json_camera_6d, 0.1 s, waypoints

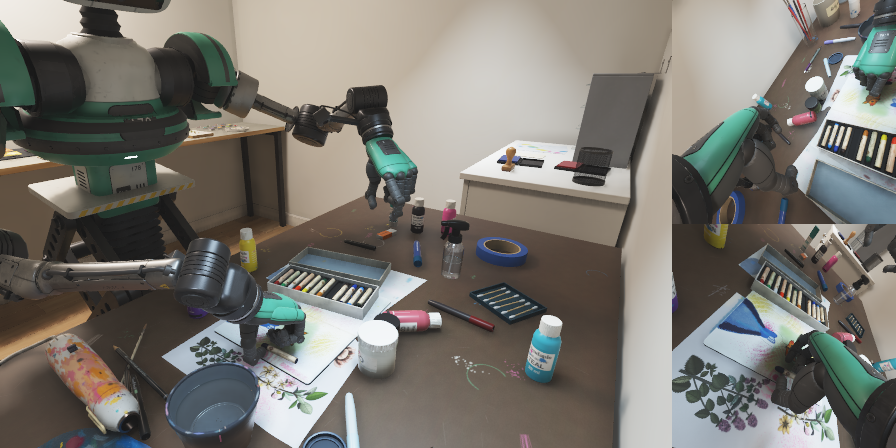R -101 203 584, 0 93 37, 61 -29 74, 12, tips 18 29 106, 17 69 107, 6 43 74, -10 41 65, -22 40 58. L 87 -20 690, -1 93 37, -41 -34 84, 37, tips 15 -11 114, 15 -83 115, 6 -44 74, -10 -40 66, -22 -39 60. Base. Camera 406, 0 -93 -37
{"right": {"position": [-0.101, 0.203, 0.584], "rotation": [-0.795, -0.228, 0.563, 0.607, -0.294, 0.738], "gripper": 0.012, "thumb": [0.018, 0.029, 0.106], "index": [0.017, 0.069, 0.107], "middle": [0.006, 0.043, 0.074], "ring": [-0.010, 0.041, 0.065], "little": [-0.022, 0.040, 0.058]}, "left": {"position": [0.087, -0.020, 0.690], "rotation": [-0.911, 0.148, -0.384, -0.412, -0.344, 0.844], "gripper": 0.037, "thumb": [0.015, -0.011, 0.114], "index": [0.015, -0.083, 0.115], "middle": [0.006, -0.044, 0.074], "ring": [-0.010, -0.040, 0.066], "little": [-0.022, -0.039, 0.060]}, "base": [0.000, 0.000, 0.000]}

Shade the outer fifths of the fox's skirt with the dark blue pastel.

{"right": {"position": [-0.101, 0.199, 0.582], "rotation": [-0.795, -0.228, 0.563, 0.607, -0.294, 0.738], "gripper": 0.011, "thumb": [0.017, 0.029, 0.106], "index": [0.017, 0.065, 0.107], "middle": [0.006, 0.043, 0.074], "ring": [-0.010, 0.041, 0.066], "little": [-0.022, 0.040, 0.058]}, "left": {"position": [0.087, -0.020, 0.689], "rotation": [-0.913, 0.148, -0.381, -0.409, -0.342, 0.846], "gripper": 0.038, "thumb": [0.015, -0.011, 0.114], "index": [0.015, -0.083, 0.114], "middle": [0.006, -0.044, 0.073], "ring": [-0.009, -0.040, 0.065], "little": [-0.022, -0.039, 0.060]}, "base": [0.001, -0.001, 0.000]}
